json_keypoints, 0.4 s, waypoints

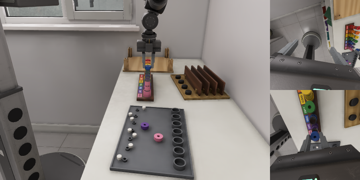R 370 -465 158, 0 0 -100, 52 -86 0, 30. L 458 10 417, 0 0 -100, 0 -100 0, 110. Camera -478 -911 473, 77 47 -42, 52 -85 0
{"right": {"points": [369.7, -465.5, 277.8, 356.8, -443.9, 157.8, 382.4, -486.5, 157.7]}, "left": {"points": [457.7, 10.0, 537.4, 457.7, -54.9, 417.3, 457.7, 75.1, 417.4]}}

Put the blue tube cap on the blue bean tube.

{"right": {"points": [406.7, -444.4, 263.0, 401.9, -436.1, 143.0, 411.3, -453.7, 143.1]}, "left": {"points": [457.3, 10.1, 537.6, 457.2, -54.8, 417.6, 457.2, 75.2, 417.7]}}
